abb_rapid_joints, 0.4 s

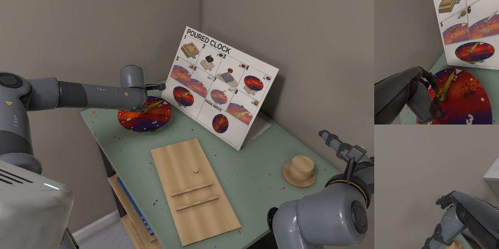R joints 36 24 -33 120 -5 -73 138, 636 -27 353, 67 73 -16, 70 -68 -21, 96, tips 17 -13 122, 29 106 123, 6 107 125, -18 107 121. L joints 40 94 -67 90 55 -53 88, 544 634 72, -1 0 -100, -51 -86 0, 1, tips 17 -33 107, 25 -56 109, 6 -44 68, -13 -41 60. Torso joints 680. Camera 129 -144 783, 46 57 -68, 77 -63 -1
T_ROB_R: MoveAbsJ [35.8,23.8,-32.5,119.9,-5.2,-73.1,137.5], vmax, fine, tool0;
T_ROB_R: g_MoveTo 96.0;
T_ROB_R: Set_thumb [16.8,-12.6,122.0];
T_ROB_R: Set_index [29.1,106.0,123.5];
T_ROB_R: Set_middle [5.6,106.9,124.6];
T_ROB_R: Set_ring [-18.0,106.8,121.1];
T_ROB_L: MoveAbsJ [40.3,94.1,-67.2,89.9,55.2,-52.8,88.0], vmax, fine, tool0;
T_ROB_L: g_MoveTo 0.8;
T_ROB_L: Set_thumb [17.1,-32.9,107.2];
T_ROB_L: Set_index [24.8,-56.4,108.9];
T_ROB_L: Set_middle [5.6,-43.9,67.6];
T_ROB_L: Set_ring [-13.3,-41.0,60.4];
Set_torso [679.6];

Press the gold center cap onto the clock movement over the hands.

T_ROB_L: MoveAbsJ [40.1,94.1,-67.2,89.6,55.3,-52.4,87.8], vmax, fine, tool0;
T_ROB_L: g_MoveTo 0.0;
T_ROB_L: Set_thumb [17.8,-35.8,106.2];
T_ROB_L: Set_index [24.8,-54.1,107.8];
T_ROB_L: Set_middle [5.6,-43.9,67.2];
T_ROB_L: Set_ring [-13.4,-41.5,60.0];
